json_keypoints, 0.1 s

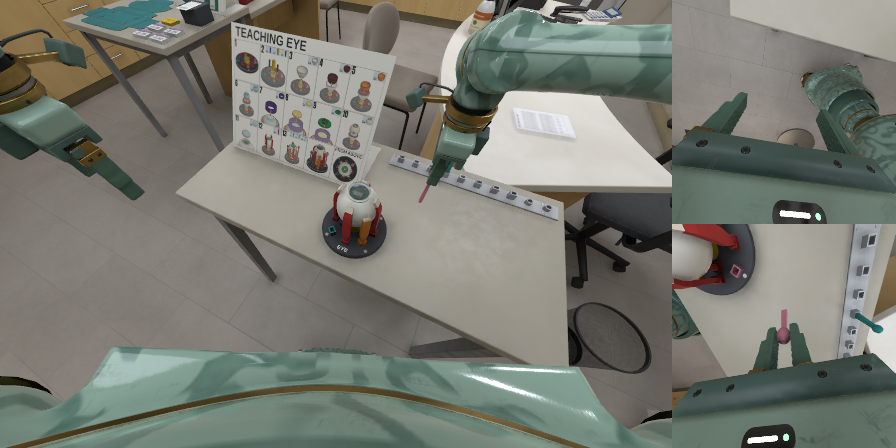R 489 -186 138, 0 0 -100, 94 -34 0, 17. L 383 360 220, -1 0 -100, -42 -91 1, 96. Base. Camera 159 3 478, 52 2 -86, 4 -100 0
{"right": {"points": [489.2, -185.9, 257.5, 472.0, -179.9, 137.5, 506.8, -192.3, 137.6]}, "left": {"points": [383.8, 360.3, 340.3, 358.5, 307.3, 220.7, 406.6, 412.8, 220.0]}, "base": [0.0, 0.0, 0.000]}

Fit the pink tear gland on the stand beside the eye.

{"right": {"points": [472.7, -135.5, 257.0, 462.9, -136.0, 137.0, 482.9, -135.2, 137.0]}, "left": {"points": [383.6, 360.3, 340.4, 358.4, 307.3, 220.8, 406.6, 412.8, 220.1]}, "base": [0.1, 0.0, 0.000]}
